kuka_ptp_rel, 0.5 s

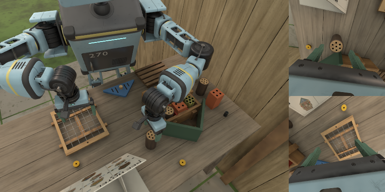R joints 130 45 -95 117 101 -90 72, 437 -182 1000, 0 0 -100, 0 -100 0, 110. L joints 116 22 -90 84 90 -90 -16, 553 95 938, 0 0 -100, -98 -21 0, 80. Torso joints 413. Base. Camera 916 -66 1651, -60 20 -77, 29 96 2

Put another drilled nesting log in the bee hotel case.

R: PTP_REL {A1 0.16, A2 0.02, A3 0.10, A4 0.06, A5 0.10, A6 -0.10, A7 0.06}
L: PTP_REL {A1 -2.01, A2 -0.03, A3 -2.19, A4 -0.43, A5 -1.61, A6 3.18, A7 -0.32}
SET_torso({t1 -0.8})
